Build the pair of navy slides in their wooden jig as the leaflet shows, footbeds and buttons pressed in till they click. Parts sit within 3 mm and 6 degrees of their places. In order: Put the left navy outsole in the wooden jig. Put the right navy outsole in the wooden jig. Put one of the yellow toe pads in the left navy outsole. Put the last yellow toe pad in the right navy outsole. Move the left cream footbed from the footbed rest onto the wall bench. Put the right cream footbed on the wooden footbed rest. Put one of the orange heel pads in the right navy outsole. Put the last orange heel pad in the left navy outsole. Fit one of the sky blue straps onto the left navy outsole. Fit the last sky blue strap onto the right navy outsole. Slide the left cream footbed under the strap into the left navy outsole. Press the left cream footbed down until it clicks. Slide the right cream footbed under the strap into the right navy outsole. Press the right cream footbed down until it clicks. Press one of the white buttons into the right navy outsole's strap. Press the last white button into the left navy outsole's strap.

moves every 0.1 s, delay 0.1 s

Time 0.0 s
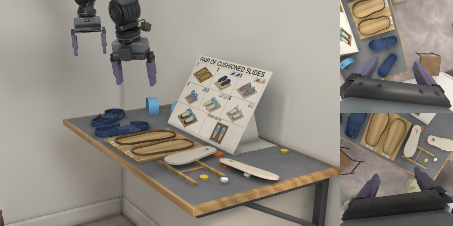C515 R478577600513597522594496465094e417497535 L428571702510596473401507489094e366474760

hold
B501498500
B505492500
B511485500
B516477500
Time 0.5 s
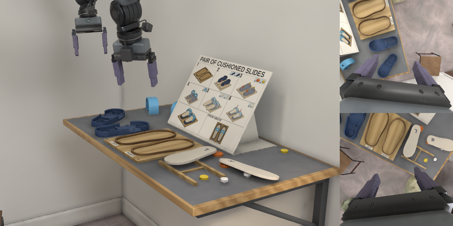C515 R480577599513597522594496465094e419497534 L430572701510596473401507489094e367474759

B520470500
B524464500
B528458500
B532453500
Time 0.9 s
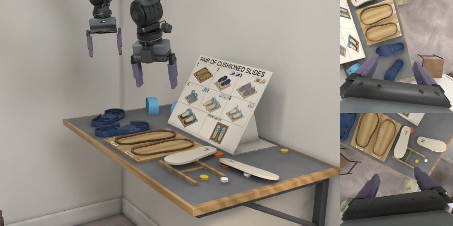C515 R495577592513597522594496465094e433497528 L446571694510596473401507489094e381474753

B535449500
B536447500
B537445501
B538444501
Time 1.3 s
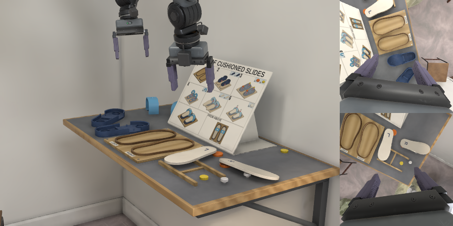C515 R521577581513597522594495465094e457497517 L472571683510596473401507489094e405474743

B538444500
B537445500
B535448500
B533451500
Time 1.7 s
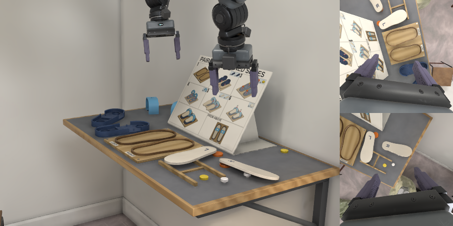C515 R549577569513597522594495465094e485497505 L499571671510596473401507489094e433474730

B530455500
B527460500
B523466500
B519472500
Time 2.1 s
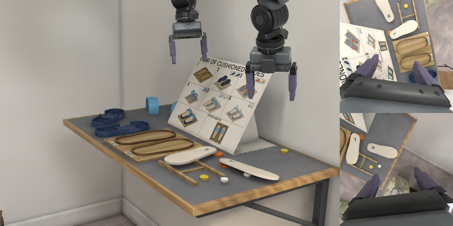C515 R570577560513597522594495465094e507497495 L520571662510596473401507489094e455474720

B514479500
B509487500
B504494500
hold
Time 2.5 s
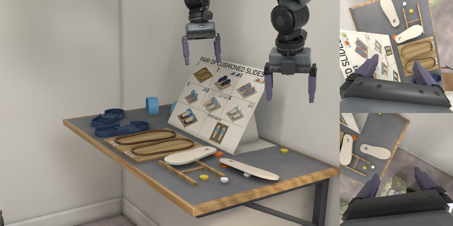C515 R579577556513597522594495465094e518497491 L529571658510596473401507489094e466474716

hold
hold
hold
hold
R500503500e500503500 L500503500e500503500
